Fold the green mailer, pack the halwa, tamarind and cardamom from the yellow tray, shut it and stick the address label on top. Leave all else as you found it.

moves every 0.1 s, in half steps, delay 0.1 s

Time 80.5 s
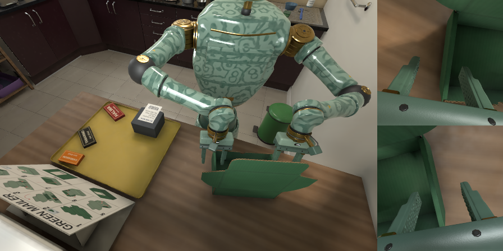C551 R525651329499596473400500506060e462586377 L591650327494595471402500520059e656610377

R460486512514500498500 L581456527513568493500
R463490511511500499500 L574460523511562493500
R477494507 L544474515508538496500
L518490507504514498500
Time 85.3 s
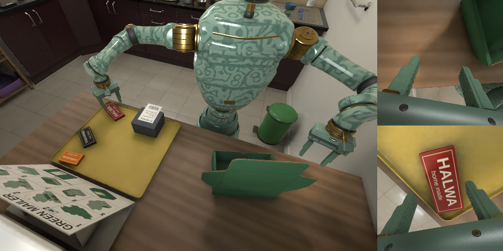C551 R403661413500600500428501431073e429602481 L610641327488598484420500560059e671602381

R492538501502498501500
R484566500e498524486
R487566500
R494546501
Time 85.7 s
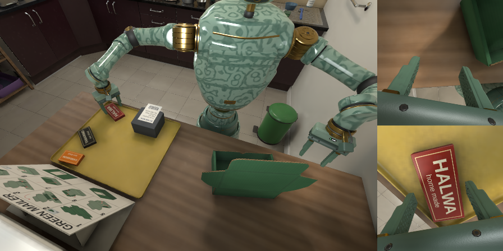C551 R401669413500600502428501430073e429604479 L610641327488598484420500560059e671602381

R500522500
R500506500
hold
hold
R502500501500500500460
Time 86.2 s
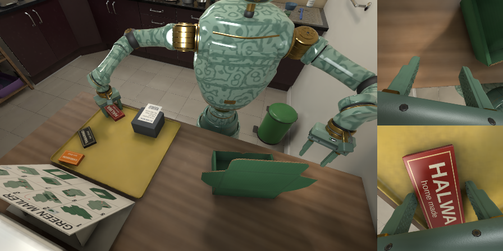C551 R400675413500600501428501430073e429606478 L610641327488598484420500560059e671602381

R502500501500500500460
R500500500500500500460
R500500500500500500490
R500500500500500500490
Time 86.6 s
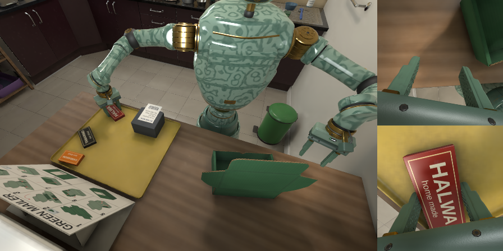C551 R400675413500600501428501430057e429606478 L610641327488598484420500560059e671602381

R500500500500500500490
R500492500
R499450502e501488508
R500402500e498470512
R510378498500502500500e494458508
R524382489500504500500e488456498
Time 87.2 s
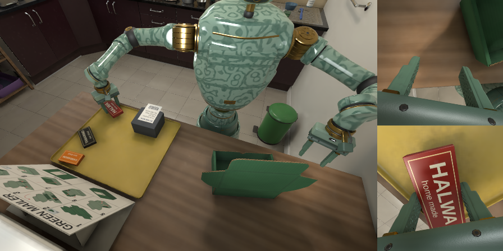C551 R400665413499600501428500430057e429604480 L610641327488598484420500560059e671602381

R555420467503508500500e486462486 Le500498500
R587460446501512498500e479468468
R605488436501514498500e475476457
R609494434500516500500e473478447
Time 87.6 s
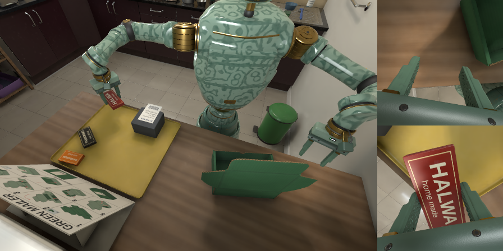C551 R411649406499600501425500434057e426596477 L610641327488598484420500560059e671602381

R611496435500516500500e471478431
R611496435498516499500e472478416
R611498435498516499500e474484405
R611498435500516497500
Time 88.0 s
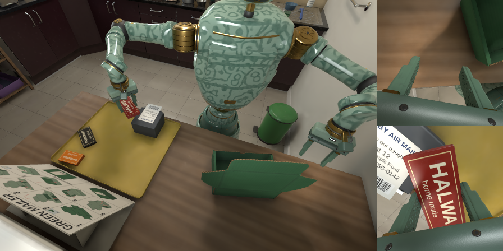C551 R431648394499600502418500442057e420591463 L610641327488598484420500560059e671602381

R611498435500516497500
R610498437498516499500
R609498434498516499500
R609496434500516500500e522486361
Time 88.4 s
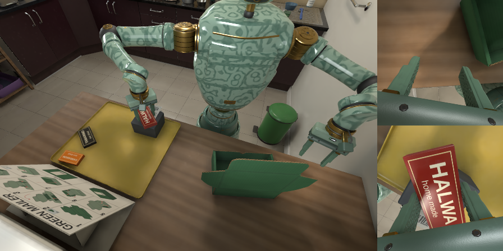C551 R456648379499600502412500453057e417588439 L610641327489598484420500560059e671602381

R609496434500516500500e535480361
R609498434498516499500
R609498434498516499500
R609496434498516499500
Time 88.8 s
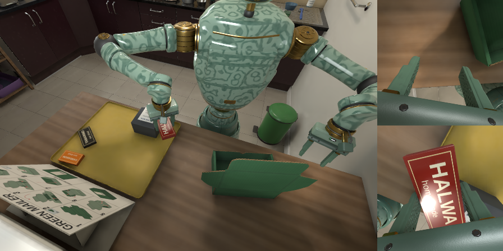C551 R479648365499600502407500464057e424585410 L610641327488598484420500560059e671602381

R611498435497516500500
R613498436497516500500
R614498440498516499500
R615500443498516499500
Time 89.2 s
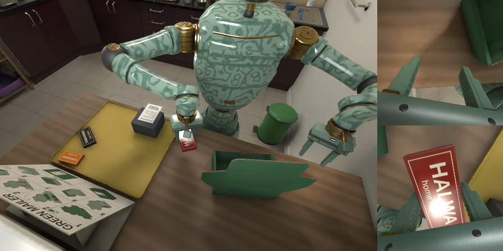C551 R502648351499600502403500475057e440582387 L610641327489598484420500560059e671602381

R616500445498516499500
R618500446497516500500
R618500449496518499500
R618500451496518499500
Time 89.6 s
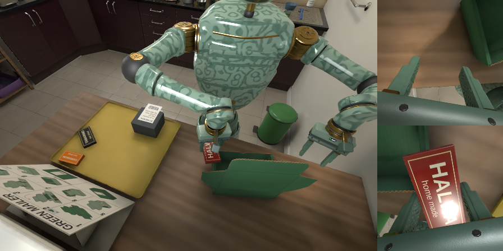C551 R526649340499600503401500486057e462581371 L610641327489598484420500560059e671602381

R620500450498518499500
R620500450498516499500
R621500451497516497500
R613500455496516499500
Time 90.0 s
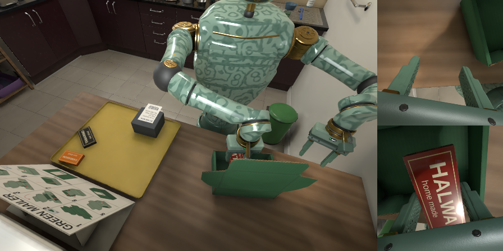C551 R547649331499600503400499497057e488582364 L610641327489598484420500560059e671602381

R574498472
R529498490
hold
hold
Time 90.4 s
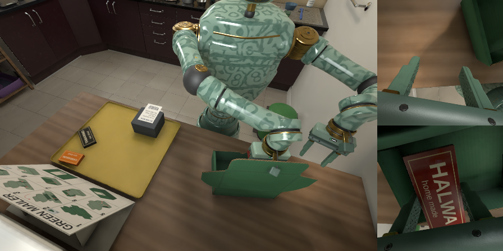C551 R566650324500600502400499505057e507585364 L610641327488598484420500560059e671602381

R500498500500502500500
hold
R503520500
R504562498
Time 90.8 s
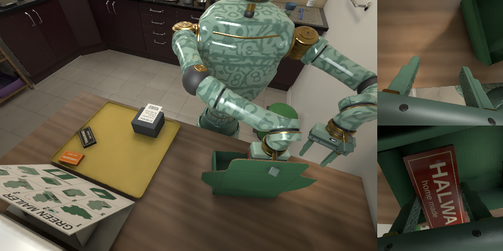C551 R566650324500600501400500506057e506585364 L610641327488598484420500560059e671602381

R506594499
R504604501
R502588501
R500560500
